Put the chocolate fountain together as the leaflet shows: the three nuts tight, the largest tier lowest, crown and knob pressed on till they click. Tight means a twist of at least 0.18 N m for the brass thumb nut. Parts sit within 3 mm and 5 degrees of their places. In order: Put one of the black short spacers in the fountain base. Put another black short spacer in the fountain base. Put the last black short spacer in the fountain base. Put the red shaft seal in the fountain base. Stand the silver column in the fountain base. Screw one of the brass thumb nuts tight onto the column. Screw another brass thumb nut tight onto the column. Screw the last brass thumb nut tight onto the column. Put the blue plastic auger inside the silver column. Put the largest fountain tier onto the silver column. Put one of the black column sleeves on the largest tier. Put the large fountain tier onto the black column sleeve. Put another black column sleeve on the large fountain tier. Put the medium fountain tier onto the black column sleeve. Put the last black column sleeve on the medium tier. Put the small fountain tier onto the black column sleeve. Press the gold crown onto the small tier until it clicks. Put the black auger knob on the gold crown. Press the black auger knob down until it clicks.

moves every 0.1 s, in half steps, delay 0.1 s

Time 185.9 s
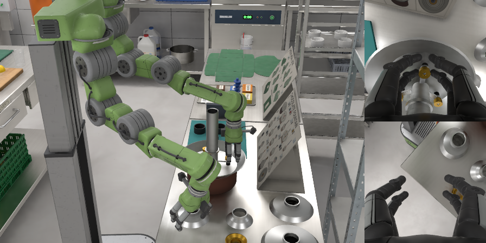C530 R500747527481594528581499559074t518455647i518545647m482545646r482455647e458684565 L545761632500600500491500400007t519511646i518489645m482481647r482518647e479677668

L497498494500558500500t500478487i500531480m500539478r500461477
L499496494498558500500t500484491i500522486m500537480r500464479
L501496492498556498500t500492495i500513493m500528487r500473487
L501496492498546498500t500499499i500503499m500518493r500482493
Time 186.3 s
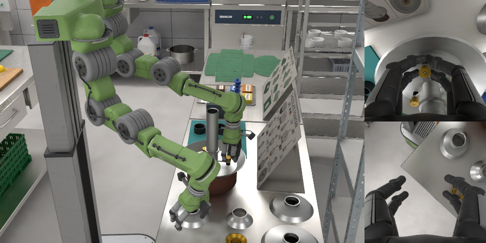C530 R499747527481594528581499559074t518455647i518545647m482545646r482455647e458684565 L544761631500600500450500413000t519506643i518496641m482482646r482516646e479679667

L501496494500524500500t500506502i500493503m500508498r500492498
L500496498500508500500t500507502i500491503m500506498r500494498
Li500492503
Lt500494497i500508496m500519492r500481492
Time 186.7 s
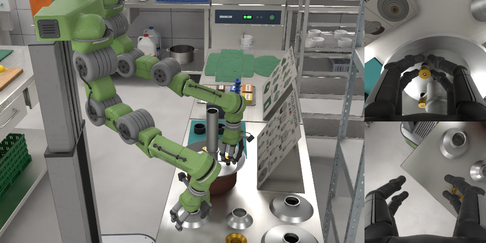C530 R500747527480594528581499559074t518455647i518545647m482545646r482455647e458684565 L544761630500600500440500420009t519513645i518488644m482481647r482517647e479679667

Lt500488495i500516493m500525489r500475489
Lt500495498i500508496m500517493r500483493
L500494502t500510502i500489503m500503498r500498498
Lt500517504i500480505m500495500r500507500
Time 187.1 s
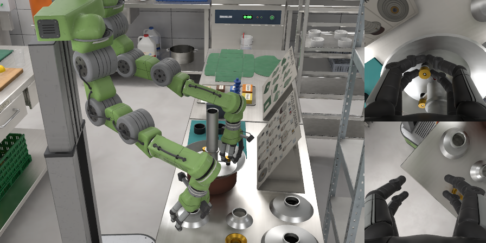C530 R500747527481594528581499559074t518455647i518545647m482545646r482455647e458684565 L544760630500600500440500420000t519510643i518494642m482482647r482517647e479679667

Lt500515503m500494500r500508500
Lm500494500r500507500e496520504
L496496502m500497500r500503500
L496494504
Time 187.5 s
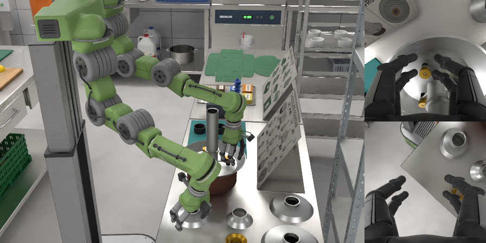C530 R500747527481594528581499559074t518455647i518545647m482545646r482455647e458684565 L545760629500600500441500420032t519524646i518476646m482476646r482525647e478680667

L496490504i500500501r500499500
L496486504t500499500i500501500
L496482502i500501500
L498482502
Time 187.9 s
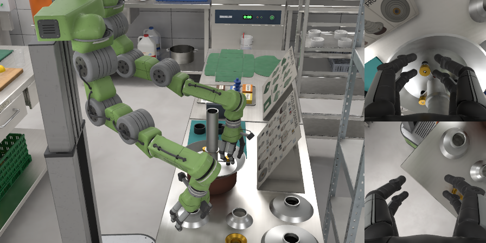C530 R500747527481594528581499559074t518455647i518545647m482545646r482455647e458684565 L544757630500600500441500419032t519524646i518476647m482476646r482524646e478679667

L498486502
hold
hold
L498496504t500501500i500499500r500501500
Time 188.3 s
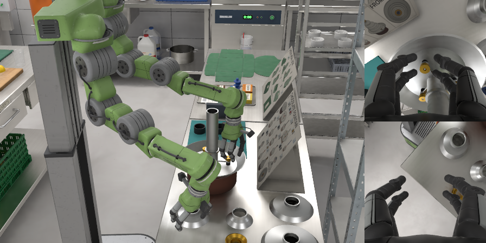C530 R500747527481594528581499559074t518455647i518545647m482545646r482455647e458684565 L544755630500600500441500420031t519524646i518476647m482476646r482524646e478679667

L505482507498500498500t500507500i500494500m500494500r500506500
L515468513t500509500i500491500m500491500r500509500
L529458537496498496500
L538454564493498491500m500496500
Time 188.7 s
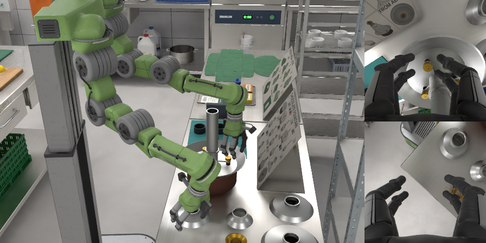C530 R500747527481594528581499559074t518455647i518545647m482545646r482455647e458684565 L548750633502600499441500419047t519532646i518469647m482468647r482531647e479677670

L540450588489498487500
L536448604488500483500
L528448613486502481500
L519450614486504479500
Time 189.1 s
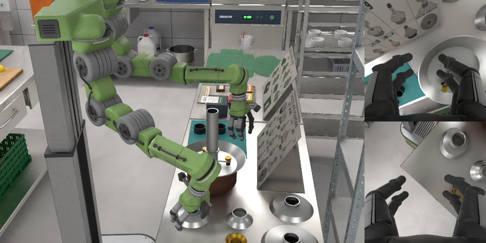C530 R500747527480594528581499559074t518455647i518545647m482545646r482455647e458684565 L557739654514598489441499419049t519533646i518467647m482467647r482533647e474679683

L513452616484504476500
L509454617482504476500
L507456619482506476500
L505458621482506476500
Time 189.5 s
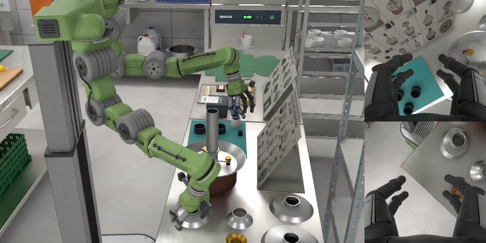C530 R499747527481594528581499559074t518455647i518545647m482545646r482455647e458684565 L561728679531592475438500422049t519533646i518467647m482467647r482533647e465683697

L503460621482506476500
L503462621480504476500
L503462621480504476500
L501464621478506476500
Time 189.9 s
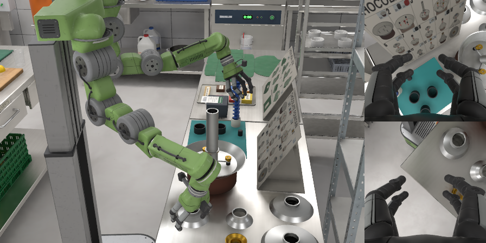C530 R499747527481594528581499559074t518455647i518545647m482545646r482455647e458684565 L563719705546580461435500424049t519533646i518467647m482467647r482533647e461684709

L499466622478506474500
L498468624476504474500
L494474624475504471500
L491482620475504470500
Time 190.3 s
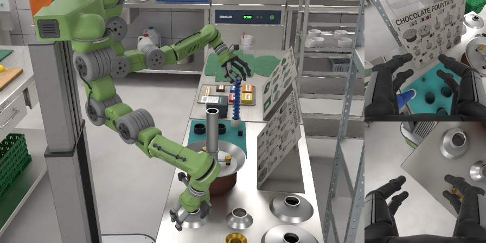C530 R500747527481594528581499559074t518455647i518545647m482545646r482455647e458684565 L563712731558561445431500427049t519533646i518467647m482467647r482533647e462683724

L488500603475502471500
L488514581478500478500
L492526547487500487500
L494530518495500493500
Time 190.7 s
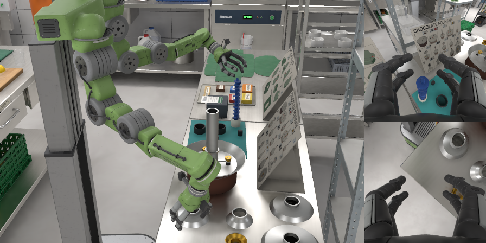C530 R500747528481594528581499559074t518455647i518545647m482545646r482455647e458684565 L562714749565541436430499428049t519533646i518467647m482467647r482533647e464683737

L496520502
hold
hold
hold
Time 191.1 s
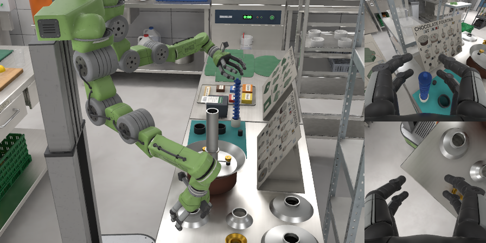C530 R500747527481594528581499559074t518455647i518545647m482545646r482455647e458684565 L561717749566540436430499428049t519533646i518467647m482467647r482533647e464684737

hold
hold
hold
L500498498
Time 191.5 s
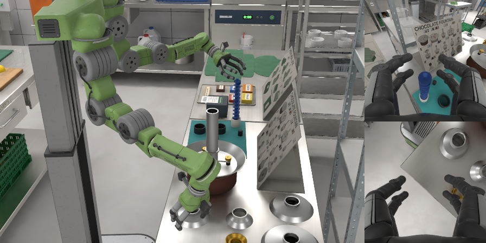C530 R500747528481594528581499559074t518455647i518545647m482545646r482455647e458684565 L561717749566540436430499428049t519533646i518467647m482467647r482533647e464684737

hold
hold
hold
L496514500e502494500
L496530500
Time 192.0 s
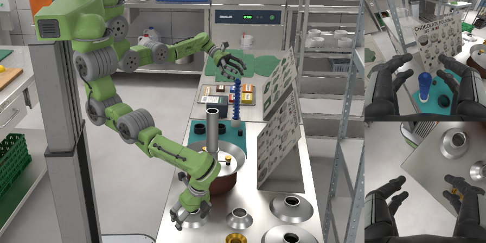C530 R500747528481594528581499559074t518455647i518545647m482545646r482455647e458683565 L562717749566541436430500428049t519533646i518467647m482467647r482533647e464684737

L498534498
L498528498
L498516498
L496504500
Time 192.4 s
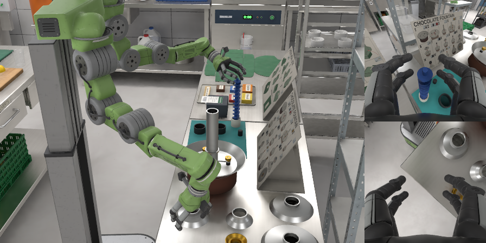C530 R500747528481594528581499559074t518455647i518545647m482545646r482455647e458683565 L562724749565540436430499428049t519533646i518467647m482467647r482533647e464685738

hold
hold
hold
hold
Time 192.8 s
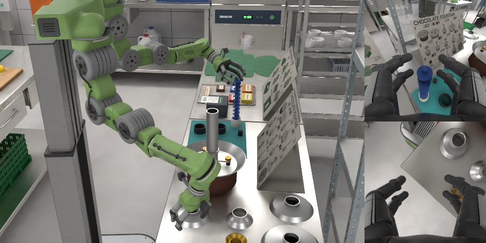C530 R499747528481594528581499559074t518455647i518545647m482545646r482455647e458683565 L561724749566541436430499428049t519533646i518467647m482467647r482533647e464685737

Lm500510501r500489501
Lm500518496r500482496
Lm500518495r500482495
Lm500517494r500483494
L498498500500500498500m500517494r500483494
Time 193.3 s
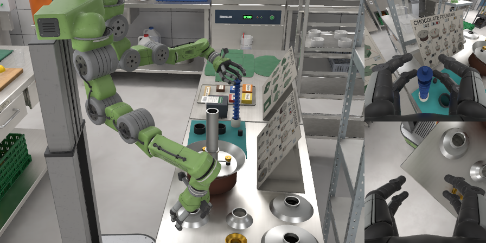C530 R500747528481594528581499559074t518455647i518545647m482545646r482455647e458683565 L562724749565541436430499428049t519533646i518467647m482477645r482523645e464685737

hold
Lm500517494
hold
hold
L498484500e502482500
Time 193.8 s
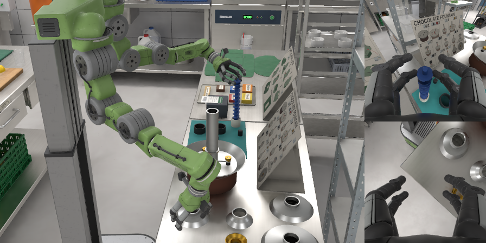C530 R500747528481594528581499559074t518455647i518545647m482545646r482455647e458683565 L562724749566540436430500428049t519533646i518467647m482477645r482522645e464685737

L498468500e500478498
L496452500
L496440498
L495424489500502500500
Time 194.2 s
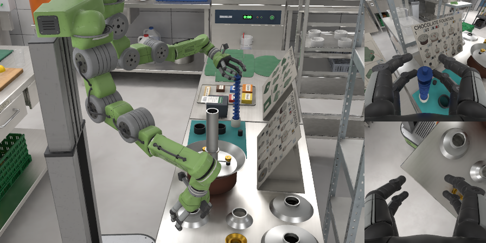C530 R500747528480594528581499559074t518455647i518545647m482545646r482455647e458683565 L562715749566540436431500428049t519533646i518467647m482477645r482522645e463681737

L492420477500506500500
L486420460500512500500
L481424442500516500500
L478428430500518500500
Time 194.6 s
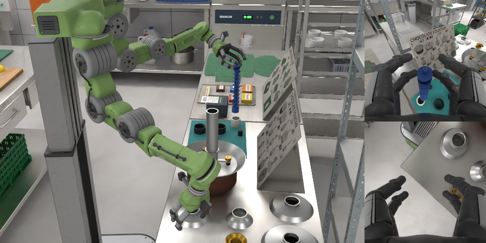C530 R500747528480594528581499559074t518455647i518545647m482545646r482455647e458683565 L559698741561541432426500433049t519533646i518467647m482477645r482522645e462676733

L475428423500520500500
L473428423498520500500
L473430421498520500500
L473434419500520500500e500484474
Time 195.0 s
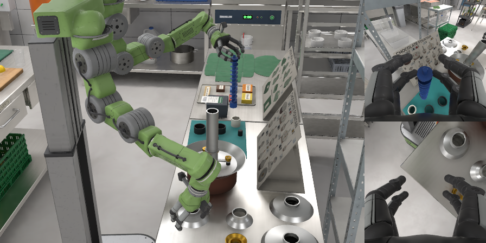C530 R500747528480594528581499559074t518455647i518545647m482545646r482455647e458683565 L554683723552541425418500443049t519533646i518467647m482477645r482522645e460672726

L473434419500520500500
L473434419498520500500
L473436419498520500500
L474438417498520500500
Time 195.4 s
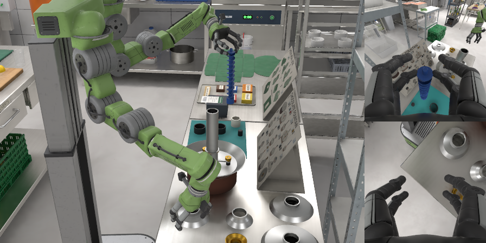C530 R500747528480594528581499559074t518455647i518545647m482545646r482455647e458683565 L548669705541541419411500455049t519533646i518467647m482477645r482522645e458668720

L474436417500520500500
L474438417500518500500
L474440417498518500500
L472440417498520500500
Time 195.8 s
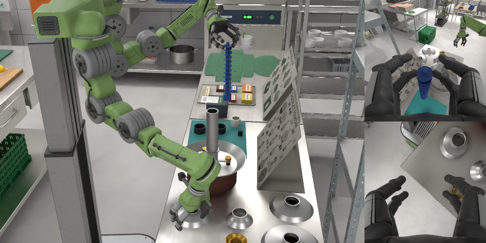C530 R500747527480594528581499559074t518455647i518545647m482545646r482455647e458683565 L542656687530541414406500467049t519533646i518467647m482477645r482522645e460666715

L472440417500520500500
L472442415500518502500
L472442415500518500500
L470446413498520500500
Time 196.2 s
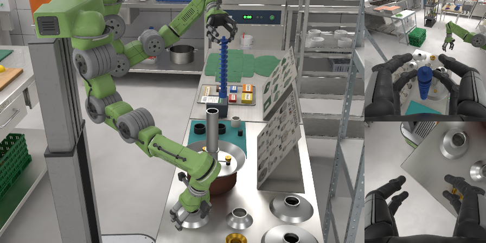C530 R500747527480594528581499559074t518455647i518545647m482545646r482455647e458683565 L536643668518542411402500481049t519533646i518467647m482477645r482522645e464663709

L470450413498520500500
L470456411500520500500
L470464411500522500500
L472480417498522500500
